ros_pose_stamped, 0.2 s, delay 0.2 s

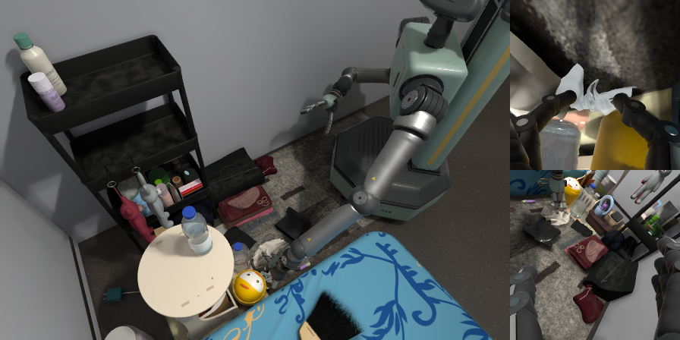R 391 18 368, 41 85 -34, 77 -12 63, 126, tips 0 -75 145, 23 74 147, 0 74 147, -23 74 147. L 471 666 28, 35 10 -93, -27 96 0, 40, tips 0 29 145, 23 -103 129, 0 -28 146, -23 -102 129. Camera 398 1082 1352, 16 -58 -80, -97 -24 -2
right_pose: {position: {x: 0.3914, y: 0.0179, z: 0.3679}, orientation: {x: -0.491, y: -0.654, z: -0.564, w: 0.110}}
right_gripper: {position: 0.1261}
right_thumb: {thumb_x: 0.0000, thumb_y: -0.0753, thumb_z: 0.1451}
right_index: {index_x: 0.0230, index_y: 0.0736, index_z: 0.1467}
right_middle: {middle_x: 0.0000, middle_y: 0.0736, middle_z: 0.1467}
right_ring: {ring_x: -0.0230, ring_y: 0.0736, ring_z: 0.1467}
left_pose: {position: {x: 0.4714, y: 0.6657, z: 0.0276}, orientation: {x: -0.135, y: 0.973, z: 0.026, w: 0.184}}
left_gripper: {position: 0.0396}
left_thumb: {thumb_x: 0.0000, thumb_y: 0.0292, thumb_z: 0.1446}
left_index: {index_x: 0.0230, index_y: -0.1027, index_z: 0.1291}
left_middle: {middle_x: 0.0000, middle_y: -0.0281, middle_z: 0.1464}
left_ring: {ring_x: -0.0230, ring_y: -0.1022, ring_z: 0.1294}

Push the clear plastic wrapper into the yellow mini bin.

right_pose: {position: {x: 0.3912, y: 0.0179, z: 0.3679}, orientation: {x: -0.491, y: -0.654, z: -0.565, w: 0.110}}
left_pose: {position: {x: 0.4729, y: 0.6668, z: 0.0244}, orientation: {x: -0.136, y: 0.973, z: 0.028, w: 0.184}}
left_gripper: {position: 0.0395}
left_thumb: {thumb_x: 0.0000, thumb_y: 0.0286, thumb_z: 0.1445}
left_index: {index_x: 0.0230, index_y: -0.1022, index_z: 0.1292}
left_middle: {middle_x: 0.0000, middle_y: -0.0282, middle_z: 0.1463}
left_ring: {ring_x: -0.0230, ring_y: -0.1025, ring_z: 0.1292}
